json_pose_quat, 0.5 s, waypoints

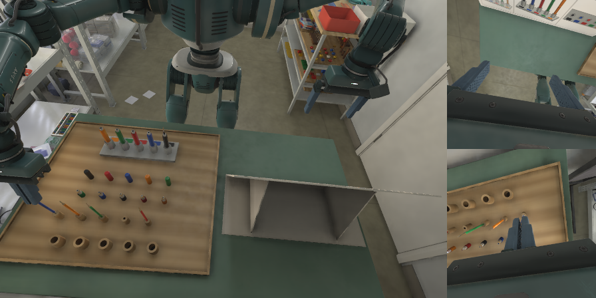R 676 -310 932, 29 0 -96, 2 -100 0, 3. L 393 396 1043, 0 0 -100, 0 -100 0, 110. Base. Camera 842 98 1420, -60 3 -80, -7 99 9
{"right": {"position": [0.676, -0.310, 0.932], "rotation": [0.001, 0.990, 0.008, 0.144], "gripper": 0.003}, "left": {"position": [0.393, 0.396, 1.043], "rotation": [0.000, 1.000, 0.000, 0.000], "gripper": 0.110}, "base": [0.000, 0.000, 0.000]}

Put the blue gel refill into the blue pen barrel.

{"right": {"position": [0.654, -0.292, 1.020], "gripper": 0.000}}
